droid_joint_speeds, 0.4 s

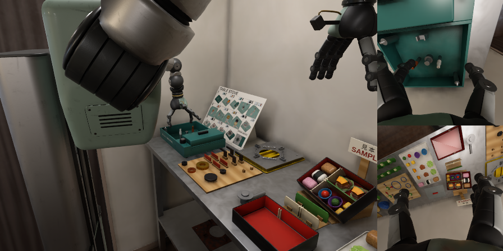R joints 140 13 -127 88 -71 49 67, 550 -103 1334, 0 0 -100, 0 100 0, 126, tips 0 -75 145, 23 74 147, 0 74 147, -23 74 147. L joints 87 102 -109 88 -64 1 82, 298 686 980, 7 2 -100, -99 -10 -7, 102, tips 0 61 145, 23 -103 129, 0 -59 147, -23 -102 129. Torso joints 888. Base. Camera 99 -581 1432, 18 92 -34, 98 -20 -3

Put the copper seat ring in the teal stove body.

[0.00, 0.00, 0.00, 0.00, 0.00, 0.00, 0.00, 0.00, 0.000, 0.000, 0.000, 0.000, 0.000, 0.000, 0.000, 0.000, 0.000, 0.000, 0.000, 0.000, -0.08, 0.12, 0.15, 0.61, -0.11, -0.21, -0.44, 0.39, 0.000, -0.017, 0.002, 0.000, 0.000, 0.000, 0.000, 0.036, -0.009, 0.000, 0.000, 0.000, 0.000, 0.000, 0.000, 0.000]
